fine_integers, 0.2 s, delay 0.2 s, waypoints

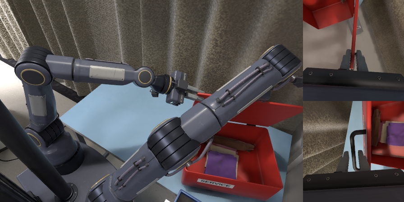R 580 -382 411, 49 17 -86, -75 -42 -51, 22. L 482 -249 379, 59 -71 -38, 80 43 42, 13. Base. Camera -14 -437 868, 53 45 -72, 65 -76 0
57994,-38203,41102,-22984,13896,-4757,2203,48175,-24858,37948,12337,15390,-2634,1302,0,0,0

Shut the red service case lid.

58581,-37968,39902,-23057,13938,-4691,2203,48185,-24861,37897,12287,15489,-2775,1292,-1,2,0
